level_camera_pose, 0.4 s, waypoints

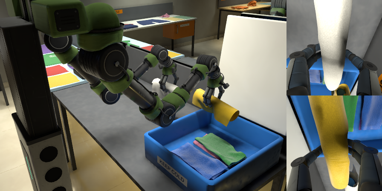R 339 608 1195, 0 100 0, -83 0 -56, 51, tips 0 -33 144, 12 34 147, -12 36 147. L 130 609 1398, 0 100 0, 82 0 57, 50, tips 0 33 144, 12 -35 147, -12 -34 147. Base. Camera 1644, -2 42 91, 100 4 0
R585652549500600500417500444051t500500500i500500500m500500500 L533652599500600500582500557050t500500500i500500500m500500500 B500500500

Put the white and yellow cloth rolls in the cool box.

R585651549500600500417500444037t500526492i500479495m500475495 L532652599500600500582500557036t500475492i500522495m500522495 B502482500
